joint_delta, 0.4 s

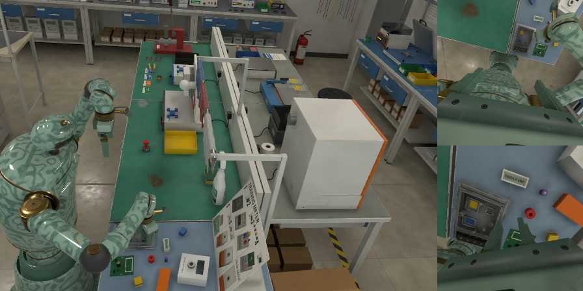R joints 108 47 -93 113 126 -107 65, 487 -199 880, 0 1 -100, 57 -82 0, 32. L joints 163 -1 -91 67 -87 139 -156, 345 -47 1254, 0 0 -100, 0 -100 0, 110. Torso joints 205. Base. Camera 554 -1221 2107, 15 80 -58, 99 -12 9

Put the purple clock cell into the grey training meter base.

R509499484410503509567500 B500500500
